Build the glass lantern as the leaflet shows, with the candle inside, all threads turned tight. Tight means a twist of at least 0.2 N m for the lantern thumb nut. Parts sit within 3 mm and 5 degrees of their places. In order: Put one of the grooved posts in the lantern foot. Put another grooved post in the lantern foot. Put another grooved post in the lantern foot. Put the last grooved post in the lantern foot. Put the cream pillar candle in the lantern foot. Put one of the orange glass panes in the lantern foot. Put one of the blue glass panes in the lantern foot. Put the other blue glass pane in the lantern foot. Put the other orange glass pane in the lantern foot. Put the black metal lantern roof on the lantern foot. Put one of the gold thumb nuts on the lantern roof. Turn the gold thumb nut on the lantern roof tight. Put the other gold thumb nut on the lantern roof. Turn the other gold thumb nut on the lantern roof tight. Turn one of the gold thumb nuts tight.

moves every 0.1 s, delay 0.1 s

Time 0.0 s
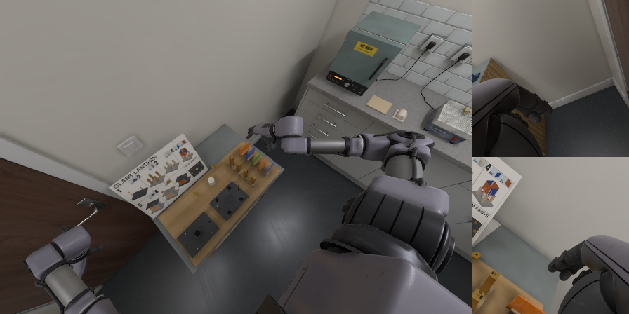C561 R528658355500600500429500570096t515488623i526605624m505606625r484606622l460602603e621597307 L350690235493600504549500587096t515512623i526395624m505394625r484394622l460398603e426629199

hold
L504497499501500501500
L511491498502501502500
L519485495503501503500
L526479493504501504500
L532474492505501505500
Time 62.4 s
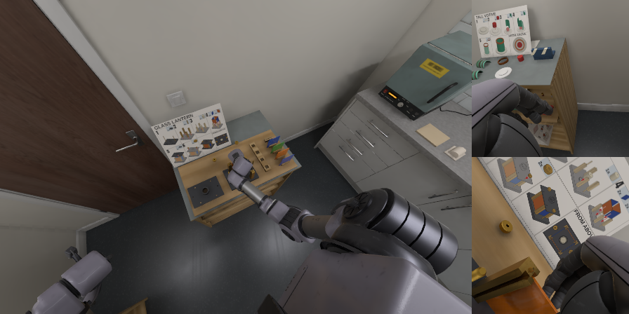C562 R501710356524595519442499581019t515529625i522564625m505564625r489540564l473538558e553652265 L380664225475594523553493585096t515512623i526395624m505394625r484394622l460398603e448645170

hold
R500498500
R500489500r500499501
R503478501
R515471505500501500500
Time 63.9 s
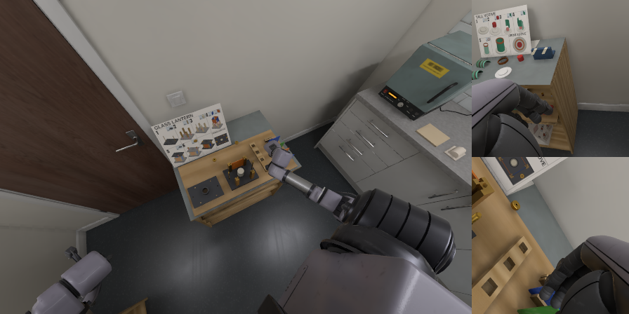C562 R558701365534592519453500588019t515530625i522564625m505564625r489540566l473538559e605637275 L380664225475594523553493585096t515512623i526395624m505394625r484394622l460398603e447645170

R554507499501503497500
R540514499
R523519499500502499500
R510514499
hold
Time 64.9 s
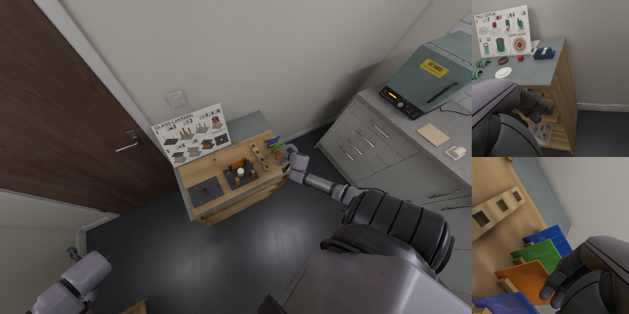C562 R577709365538591518456500590015t515532625i522562626m505562626r489540566l473538559e614631275 L380664225475594523553493585096t515512623i526395624m505394625r484394622l460398603e448645170

R499514500t500506500i499494500m500495500
R500513500t500505500i499494500m500494500
R500508501t500505500i499494500m500495500
Rt500505500i499494500m500494500
Rt500505499i500497499m500498499
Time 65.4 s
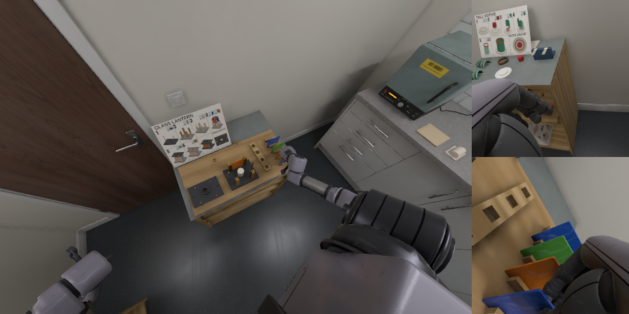C562 R576714365538591518455500589001t515539625i521554626m505554626r489540566l473538559e610634274 L380664225475594523553493585096t515512623i526395624m505394625r484394622l460398603e448645170

Rt502514495i499493497m500495497r500501498l500500499
Rt503522490i499489494m500491494r500500497l500500497
Rt503525488i499490494m500490494
R500498500t503527488i499487493m500488494r500500497
R500495500t503525489i499485494r500500497l500500498
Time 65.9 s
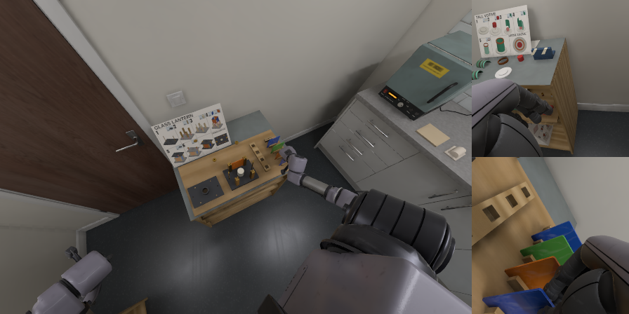C562 R576714365538591518455500590000t515541624i521553625m505553625r489540563l473538556e610634274 L380664225475594523553493585096t515512623i526395624m505394625r484394622l460398603e448645170

R500489500l500500498
R500481500r500500497l500500498
R500469501l500501498
R499458500500498499500
R490453497501490500500t504525489r500501497l500501498
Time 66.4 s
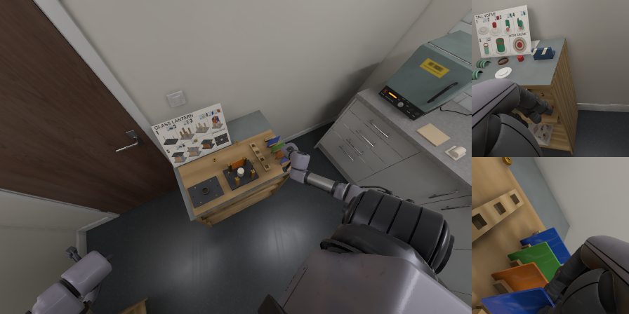C562 R576701365538591519454500589000t514541624i521553626m505553625r489540559l473539553e620625278 L380664225475594523553493585096t515512623i526395624m505394625r484394622l460398603e448645170

R478454492501481500500
R465465487500471500500
R455476484499462500500r500501499l500501499
R452483483500458501500
R453486484500459501500
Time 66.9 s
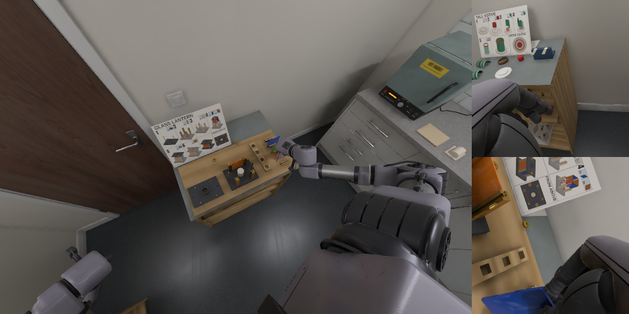C562 R557684359521590537414499551000t515541624i521553626m505553625r488542556l472540552e630603291 L380664225475594523553493585096t515512623i526395624m505394625r484394622l460398603e448645170

R456488485500461501500r500501499l500501499
R458488487500463501500
R461488489500466501500
R462489490500467501500
R463490490500467501500
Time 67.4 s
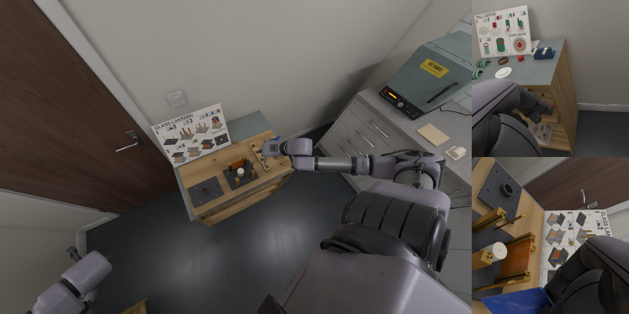C562 R535678352494590543401499488000t515541624i521553626m505553625r488543555l472541551e626602299 L380664225475594523553494585096t515512623i526395624m505394625r484394622l460398603e448645171

R465497490500469501500
R466504490499471501500
R475512492499480501500
R487516497499489501500
R497513499
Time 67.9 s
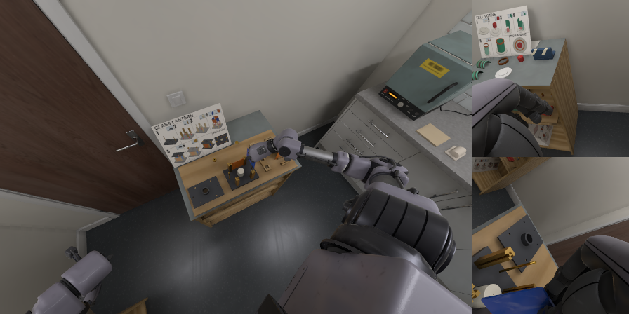C562 R520681347476590536414498448000t515541624i521553626m505553625r488543555l472541551e614619297 L380664225475594523553494585096t515512623i526395624m505394625r484394622l460398603e448645171

hold
hold
hold
R500500501500501501500
R500500501500502502500
R500501501500502502500
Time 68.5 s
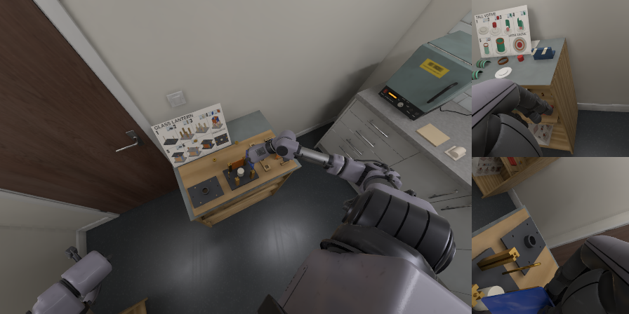C562 R520683347475590536414497449000t515541624i521553626m505553625r488543555l472541551e614620297 L380664225475594523553493585096t515512623i526395624m505394625r484394622l460398603e448645170

R500503500i499484493m500489495
R500505500
R500505500
R500505500
R500504500
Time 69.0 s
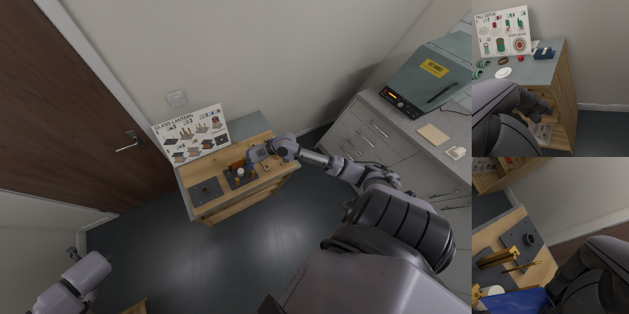C562 R520685347474590536414496450000t515541624i521553626m505553626r488543555l472541551e613622295 L380664225475594523553493585096t515512623i526395624m505394625r484394622l460398603e448645170

R500504500
R500504500
R500505500
R500505500
R500504500
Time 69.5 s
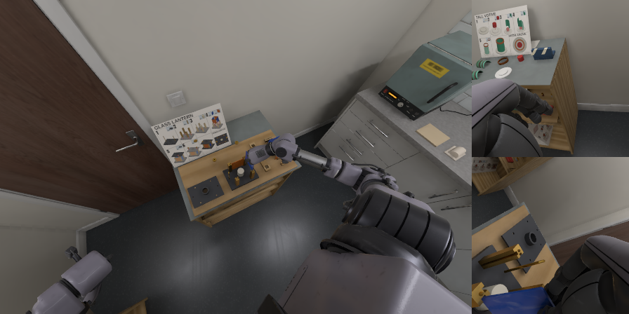C562 R520687347474590536414496450000t515541624i521553626m505553625r488543555l472541551e611625294 L380664225475594523553493585096t515512623i526395624m505394625r484394622l460398603e448645170

R500504500
R500504500
hold
hold
hold
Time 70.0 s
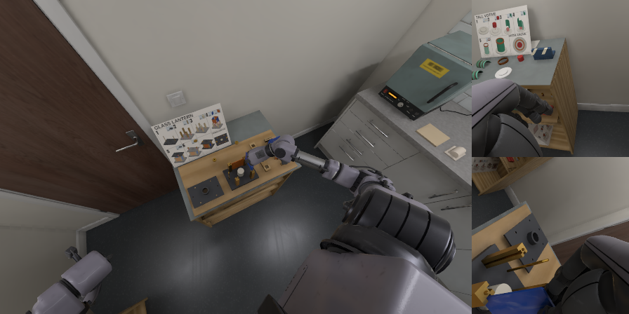C562 R520689347475590536414496450000t515541624i521553626m505553625r488543555l472541551e611626293 L380664225475594523553493585096t515512623i526395624m505394625r484394622l460398603e448645170

R500510500
R500522500
R499531499
R500533500
R500532500
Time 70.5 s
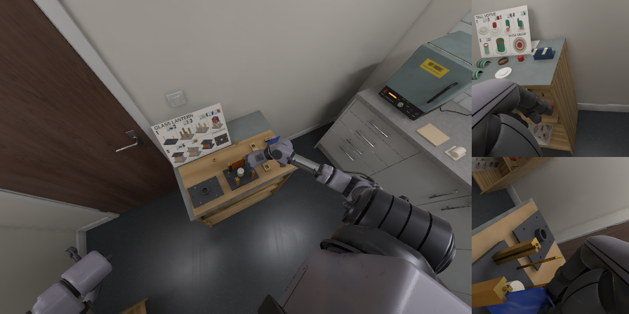C562 R520701347474590536414495450000t515541624i521553626m505553625r488543555l472541551e604634288 L380664225475594523553493585096t515512623i526395624m505394625r484394622l460398603e448645170

R500527500
R500519500
R500511500
R501505500
hold
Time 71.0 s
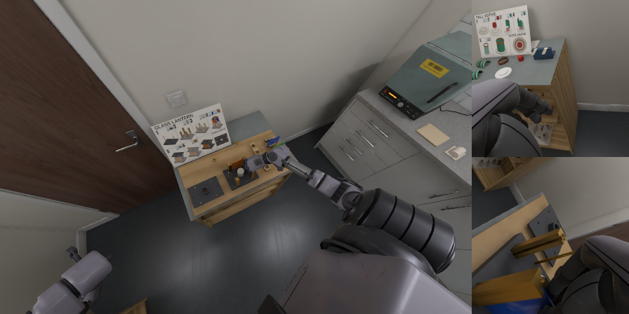C562 R520709347474590536414495450000t515541624i521553626m505553625r488543555l472541551e599638286 L380664225475594523553493585096t515512623i526395624m505394625r484394622l460398603e448645170

hold
R500501500500500500500
Rt505525490
Rt504519493i499488495m500492496
Rt501507498i500496499m500497499
Rt499500500i500501500m500501500
Rt500499500
Ri500501500m500501500
Rt500499500m500501500
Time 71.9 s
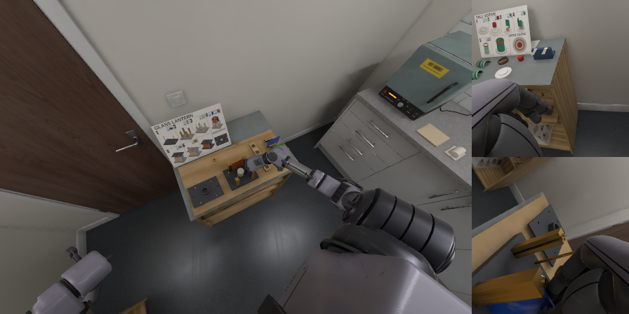C562 R520710347474590536414496450001t515539625i521555626m505554626r488543555l472541551e599638285 L380664225475594523553493585096t515512623i526395624m505394625r484394622l460398603e448645170

Rt500498499i500503499m500503499
Rt500493499i501508499m500507499r500499503l500499502
Rt500490499i501510499m500509500r500499505l501498505
Rt500493500i501507500r500499505l501497506
Rr500499506l501498506
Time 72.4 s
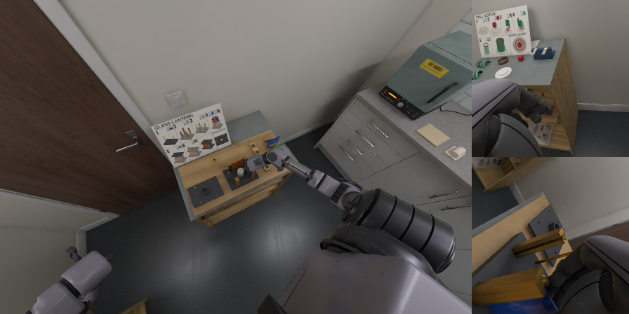C562 R520710347474590536414496450018t515530624i522564625m505563625r488542560l473538555e599638285 L380664225475594523553493585096t515512623i526395624m505394625r484394622l460398603e448645170

Rm500501500r500499505l500499504
Rr500499505
hold
R500498500l500500501
R500489500
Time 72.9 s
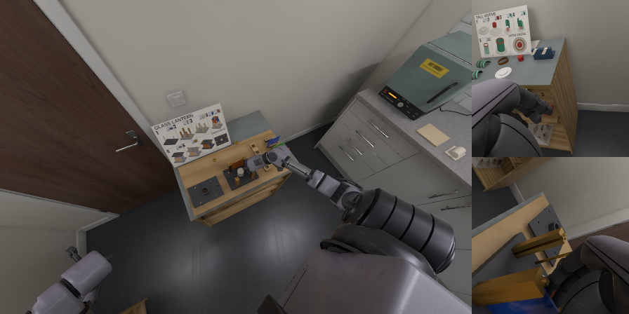C562 R520709347474590536414496450020t515529624i522564625m505564625r489540566l473537559e599638286 L380664225475594523553493585096t515512623i526395624m505394625r484394622l460398603e448645170

R501478500
R502464502500502500500
R506457505500506500500
R520465516500518499500
R533481526500532499500
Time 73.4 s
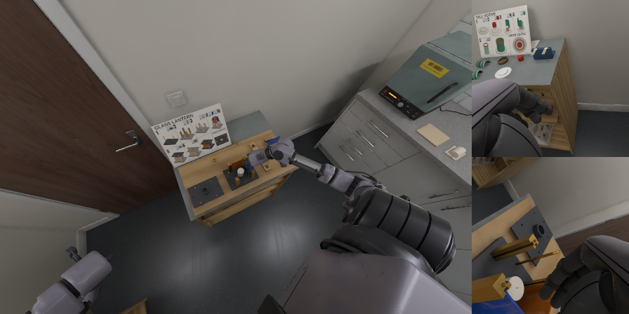C562 R524693351480590539408497461020t515529624i522564625m505564625r489540566l473537560e612626291 L380664225475594523553493585096t515512623i526395624m505394625r484394622l460398603e448645170

R538497534500539500500
R537508540500542500500
R534514546500544499500
R531516550500544499500
R527515551500543499500
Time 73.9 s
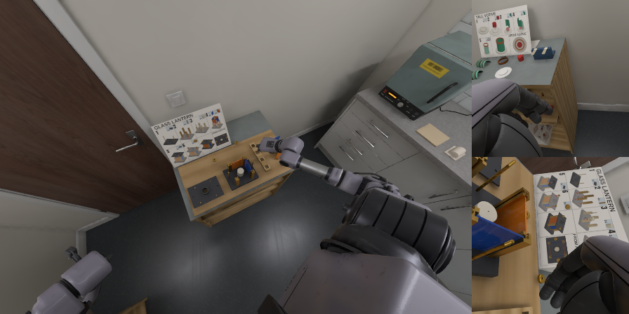C562 R543695373512591540406498535020t515529624i522564625m505564625r489540566l473537560e610629287 L380664225475594523553493585096t515512623i526395624m505394625r484394622l460398603e448645170

R527515554500544498500
R525515553500543498500
R523516549500540498500
R516520534500528498500
R509523520501517498500
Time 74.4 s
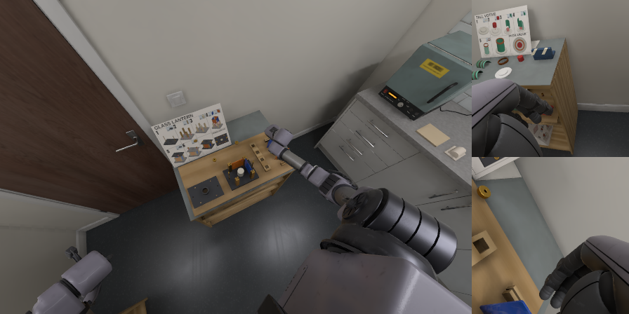C562 R557704397536591520450500587020t515529624i522564625m505564625r489540566l473537560e585639296 L380664225475594523553493585096t515512623i526395624m505394625r484394622l460398603e448645170

R504517507
hold
hold
R500501500500500500500
hold
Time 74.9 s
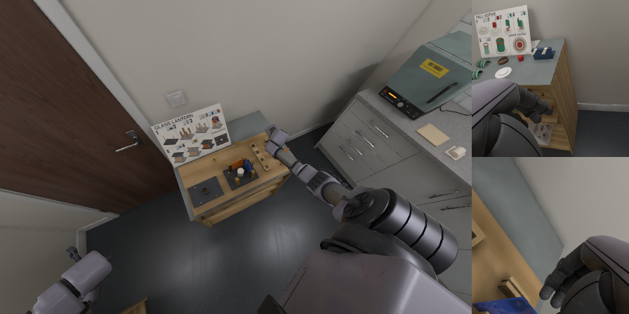C562 R558708399538591519456500590020t515529624i522564625m505564625r489540566l473537560e580640297 L380664225475594523553493585096t515512623i526395624m505394625r484394622l460398603e448645170

hold
R500507499t500502500i500498500m500498500
R500514499t500505500i500495500m500495500
R499516499m500495500
R499512501t500504500i499494500m500494500
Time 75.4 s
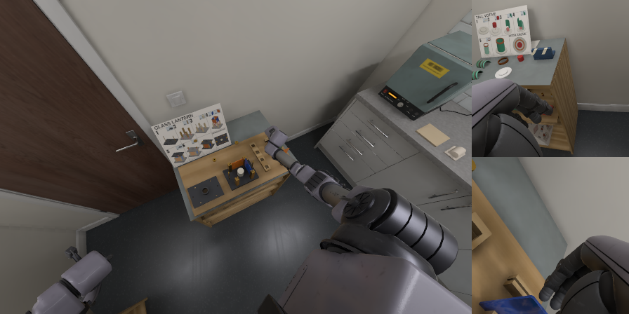C562 R558712399538591519456500590012t515533624i522560625m505560626r489540566l473537560e577641297 L380664225475594523553493585096t515512623i526395624m505394625r484394622l460398603e448645170

R500508500t500504500i499494500m500494500
Rt500504500i499494500m500494500
R500500500t500504500i499494500m500494500
Rt500504500i500495500
Rt500501499i500498499m500499499
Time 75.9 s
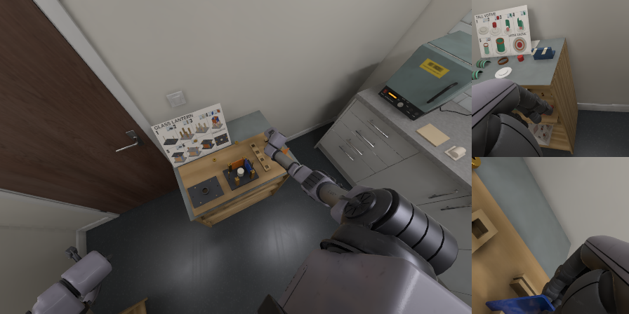C562 R558714399538591519456500590001t515537625i521553626m505553626r489540566l473537560e576641297 L380664225475594523553493585096t515512623i526395624m505394625r484394622l460398603e448645170

Rt501510496i500495497m500496497r500500499l500500499
R500499500t502519492i499491495m500491494r500500497l500500497
R500496500t503525489i499489494m500489494
R500488500t503523491r500500497
R500478500r500500497l500500498
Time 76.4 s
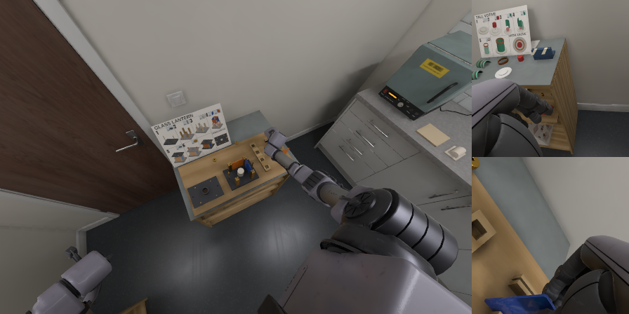C562 R558712399538591519456500590000t514539623i521552625m505552625r489540563l473537557e577641297 L380664225475594523553493585096t515512623i526395624m505394625r484394622l460398603e448645170

R500464500500499500500l500500498
R497453498500497500500t503521491r500500497l500500498
R485453488500489500500r500501497l500500498
R471460477500481500500
R460473468500474500500r500501497l500501498
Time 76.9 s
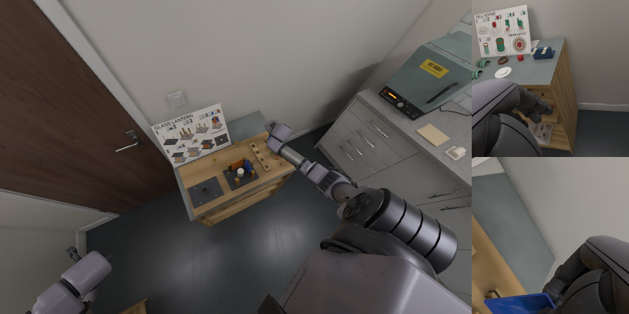C562 R551690394535590525442499582000t514540624i521552625m505552625r488541558l473537554e593636295 L380664225475594523553493585096t515512623i526395624m505394625r484394622l460398603e447645170

R455485464499469500500
R454491460499467501500
R456492457500467501500r500501499l500501499
R459492453500466501500
R462492452500466501500
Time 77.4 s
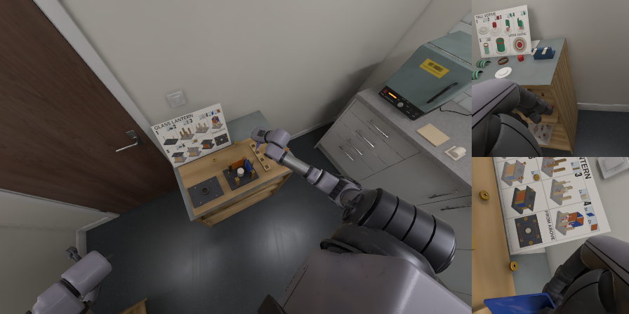C562 R527684373515590541407499536000t514540624i521552625m505552625r488542556l473539552e598638287 L380664225475594523553493585096t515512623i526395624m505394625r484394622l460398603e448645170

R463492451500466502500r500501500l500501499
R464492451499466502500
R464492450499466501500
R465492451499467501500
R466493454499469501500
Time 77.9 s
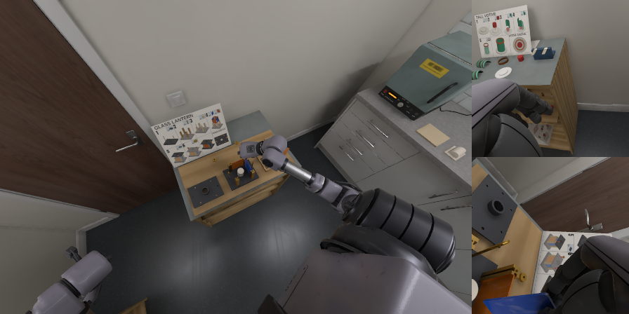C562 R508680347488590542403498476000t514540624i521552625m505552625r488543556l472540551e597640281 L380664225475594523553494585096t515512623i526395624m505394625r484394622l460398603e448645171

R470496461499472501500
R479505473499480501500
R488513485499489501500
R496511494
hold
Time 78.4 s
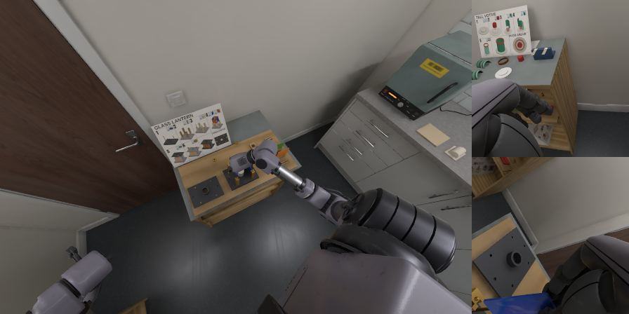C562 R498682334475590536414497449000t514540624i521552625m505552625r488543556l472540551e588645277 L380664225475594523553494585096t515512623i526395624m505394625r484394622l460398603e448645170

R500501500
hold
hold
hold
R499504501502500502500
R499508501504501503500
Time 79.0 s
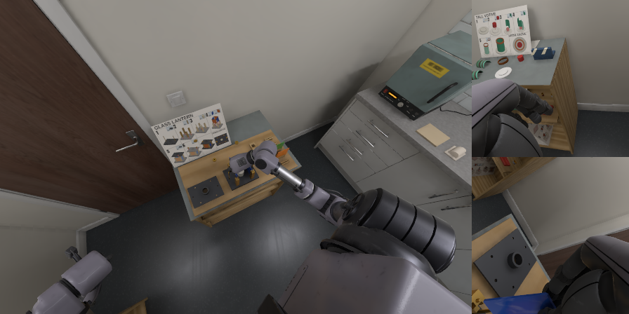C562 R498683334475590536414497449000t514540624i521552625m505552625r488543556l472540551e588646276 L380664225475594523553493585096t515512623i526395624m505394625r484394622l460398603e448645170

R500507500504501502500
R500502500502501501500
hold
hold
hold
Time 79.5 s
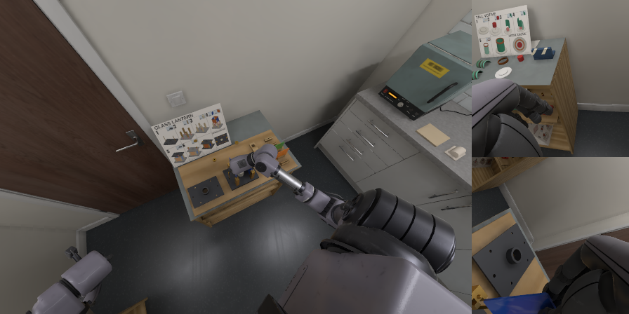C562 R498685335473588540414496450000t514540624i521552625m505552625r488543556l472540551e588646274 L380664225475594523553493585096t515512623i526395624m505394625r484394622l460398603e448645170

R501500500
hold
R501502500
R500504500
R500505500
R500504500
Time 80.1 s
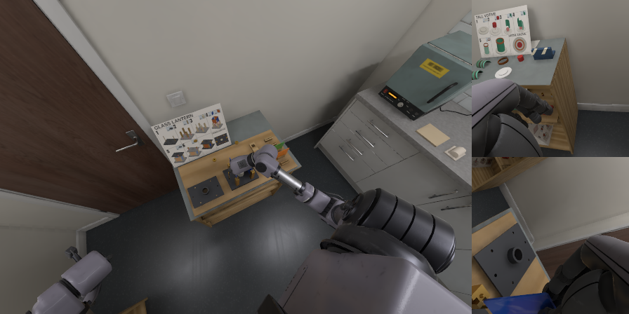C562 R498686335473588540414496450000t514540624i521552625m505552625r488543556l472540551e588646274 L380664225475594523553493585096t515512623i526395624m505394625r484394622l460398603e448645170

R500504500
R500505500
R500505500
R500504500
hold
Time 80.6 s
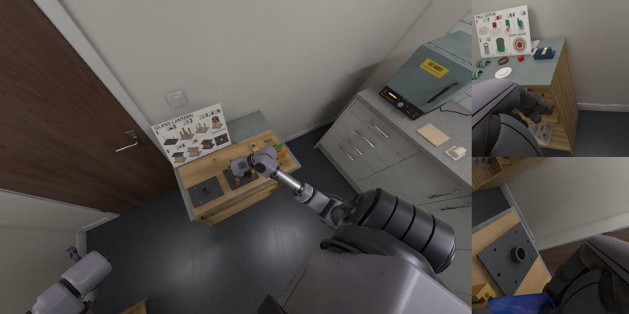C562 R498689335473588540414496450000t514540624i521552625m505552625r488543556l472540551e588647273 L380664225475594523553493585096t515512623i526395624m505394625r484394622l460398603e448645170

hold
hold
R500511500
R500522500
R500531499
R500533500
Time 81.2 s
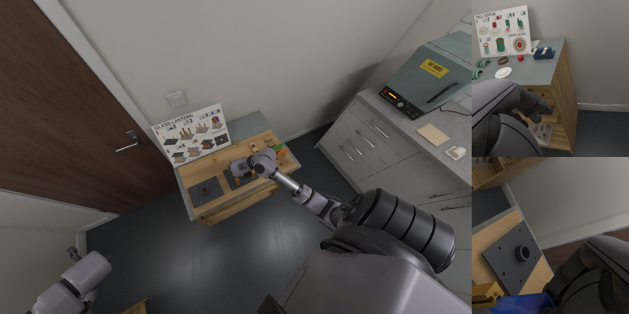C562 R498695335473588540414496450000t514540624i521552625m505552625r488543556l472540551e585648271 L380664225475594523553493585096t515512623i526395624m505394625r484394622l460398603e448645170

R500532500
R500526500
R500518499
R500512499
R500505500
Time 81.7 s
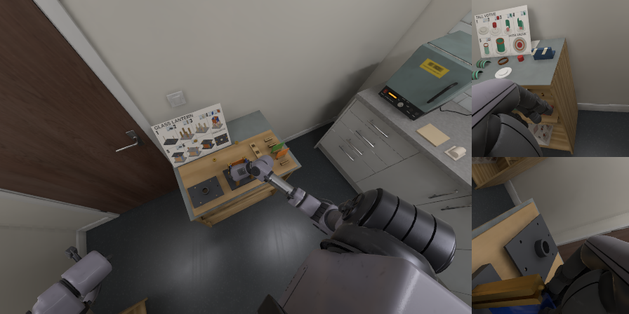C562 R498709334473588540414496450000t514540624i521552625m505552625r488543556l472540551e581649269 L380664225475594523553493585096t515512623i526395624m505394625r484394622l460398603e448645170

hold
hold
hold
Rt502511496i499494497m500495497
Rt499500500i500499500m500499500
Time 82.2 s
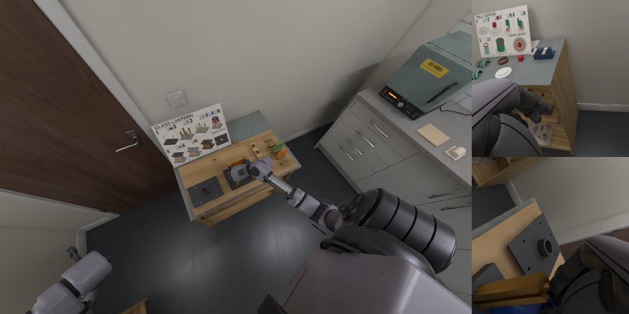C562 R498710334473588540414496450000t514540624i521552625m505552625r488543556l472540551e581649269 L380664225475594523553493585096t515512623i526395624m505394625r484394622l460398603e448645170

Rt500499500i500501500m500501500
hold
Rt500500499i500501500m500501500
Rt500499500i500501500m500501500
Rt500495500i501505500m500505500
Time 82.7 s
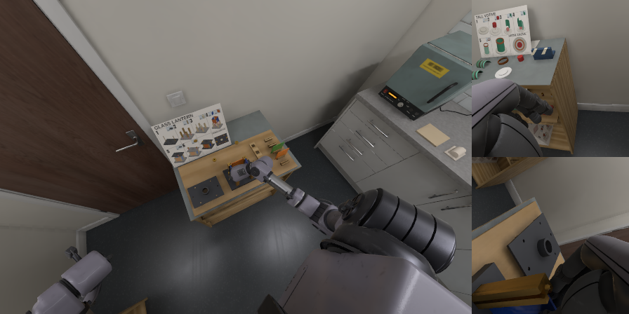C562 R498710335473588540414496450002t514538624i521555626m505554625r488543556l472540551e581649269 L380664225475594523553493585096t515512623i526395624m505394625r484394622l460398603e448645170

Rt501490500i501510499m500510499r500498504l500499504
Rt501492501i501509500m500509500r500497507l501498505
Rt500496500l501498506
Rr500499505l500499504
Rt500501500r500500504l500500503
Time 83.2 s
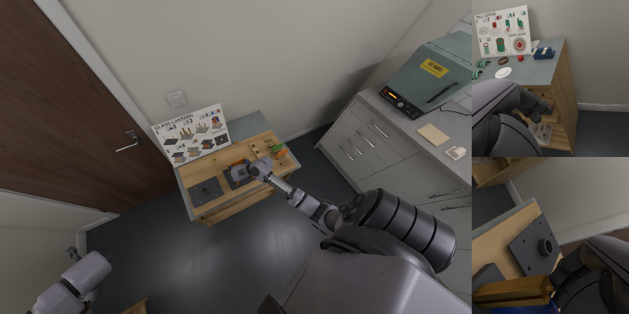C562 R498710334473588540414496450020t515529624i522564625m505564625r489540563l473538557e581649269 L380664225475594523553493585096t515512623i526395624m505394625r484394622l460398603e448645170

Rl500500502
hold
R500495500
R500485500
R503472502500502500500
